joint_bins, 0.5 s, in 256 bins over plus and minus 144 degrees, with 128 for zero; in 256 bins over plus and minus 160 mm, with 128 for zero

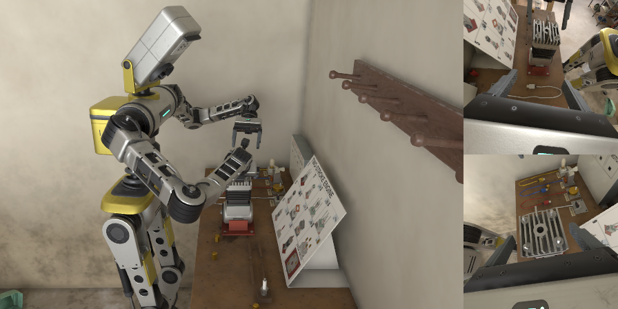R joints 61 34 -77 110 -87 51 -36, 355 57 216, -13 76 -64, 99 17 0, 109. L joints 4 55 9 107 -72 97 -68, 353 281 250, -1 -77 -64, -100 1 0, 90. Torso joints 483. Base. Camera 522 -1214 830, -14 91 -38, 99 15 1

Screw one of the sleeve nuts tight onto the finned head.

130 131 131 131 132 131 128 253 128 128 128 128 128 128 128 209 128 128 128 128
